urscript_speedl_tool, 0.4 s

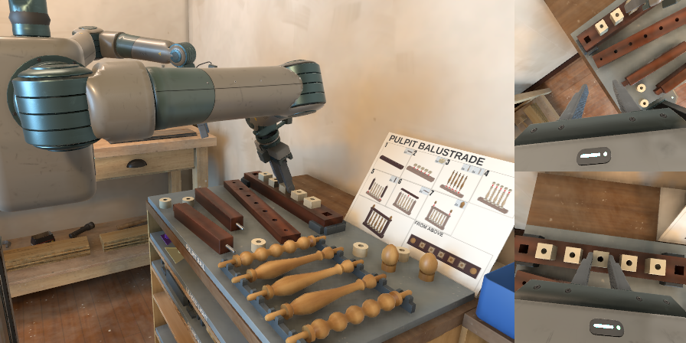R 104 418 1189, 35 90 27, 50 7 -86, 35. L -170 279 1317, 26 96 2, 8 0 -100, 60. Base. Camera 497, 1 30 95, 100 -3 0

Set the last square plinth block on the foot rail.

speedl(in_tool([-0.001, -0.003, 0.009, -0.13, -0.15, -0.04]), a=5) # right
rq_move(211) # right
speedl(in_tool([0.000, 0.000, 0.000, 0.00, 0.00, 0.00]), a=5) # left
rq_move(136) # left
set_base([0.000, 0.000, 0.000])
